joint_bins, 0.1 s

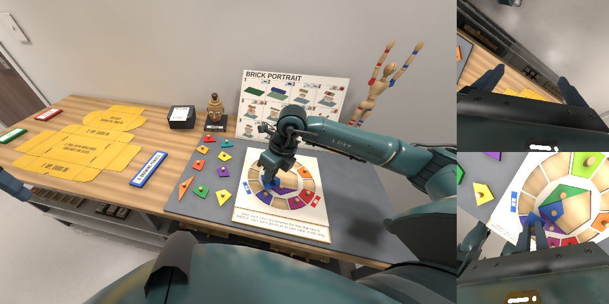R joints 52 55 -59 118 -105 94 29, 390 -221 99, -1 9 -100, 45 -89 -8, 11. L joints 114 80 -103 114 -82 98 -146, 376 384 242, 0 0 -100, 0 100 0, 110. Torso joints 404. Base. Camera 109 -19 534, 69 -17 -71, -24 -97 0

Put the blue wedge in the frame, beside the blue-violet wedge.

127 123 126 121 126 123 119 1 128 128 128 128 128 128 128 255 128 128 128 128
